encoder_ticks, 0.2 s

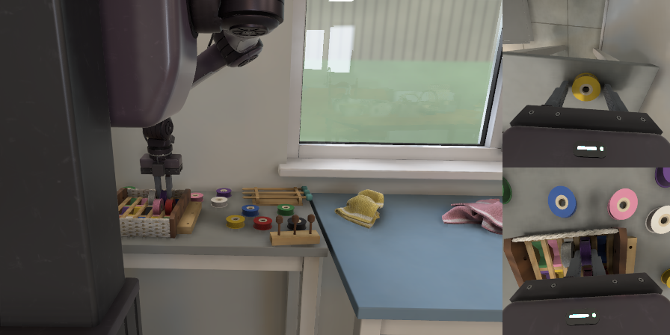R joints 83 -2 -119 66 -58 -3 -18, 517 29 53, 14 0 -99, -1 -100 0, 17. L joints 81 31 -126 53 -51 16 29, 572 329 16, 0 0 -100, 100 -2 0, 68. Torso joints 799. Camera -468 -228 411, 96 0 -27, 0 -100 1
2995,2028,689,2804,1389,2017,1845,17,2966,2401,618,2656,1465,2228,2383,68,799

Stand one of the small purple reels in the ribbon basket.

2992,2025,688,2798,1392,2017,1843,0,2962,2397,618,2649,1467,2229,2382,68,799
